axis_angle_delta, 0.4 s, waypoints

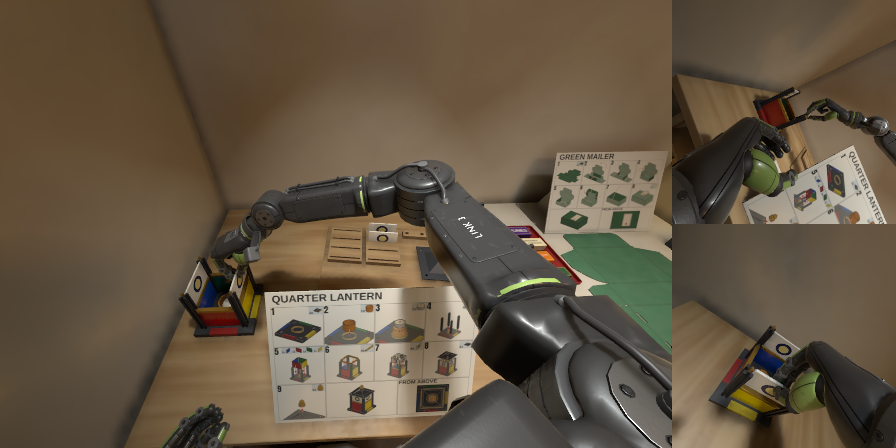R 553 10 174, 2 7 -100, 45 89 7, 0, tips 16 38 124, 25 52 125, 5 52 125, -10 43 56, -22 42 51. L 273 100 151, 42 -90 8, -88 -39 26, 26, tips 15 -27 124, 21 -67 125, 4 -67 126, -12 -68 122, -27 -70 109. Base. Camera 97 -38 680, 67 -34 -66, -45 -89 0

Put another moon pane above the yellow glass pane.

right position: 0.0 0.0 -1.3; rotation: 0.70 0.67 -0.23 0.4; thumb: 0.1 0.7 -0.2; index: -0.1 -0.4 -0.1; middle: 0.0 -0.3 -0.2; ring: 0.0 -0.1 0.0; little: 0.1 0.0 0.0
left position: 0.0 0.0 0.0; rotation: 0.56 -0.82 0.13 0.2; gripper: 2.5; thumb: 0.0 0.0 0.0; index: 0.0 0.0 0.1; middle: 0.0 0.0 0.0; ring: 0.0 0.1 0.0; little: 0.0 0.0 0.0
base: 0.0 0.0 0.0
